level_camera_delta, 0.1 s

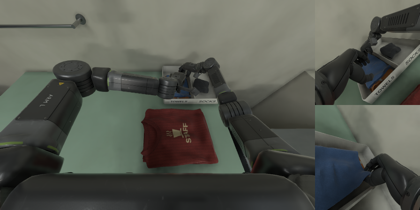R 180 529 606, -20 96 21, -68 -29 67, 14, tips 15 32 124, 21 62 125, 4 62 125, -13 61 122, -28 63 109. L 130 437 409, 25 93 27, -32 34 -88, 37, tips 14 -21 124, 21 -73 125, 4 -73 125, -13 -74 122, -27 -75 109. Base. Head 0 54. Camera 573, 0 84 55, 100 0 0

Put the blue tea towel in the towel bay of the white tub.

R505497505495505495512t500492500i500507500m500507500r500508500l500508500 L500500500t500500500i500500500m500500500r500500500l500500500 E499500
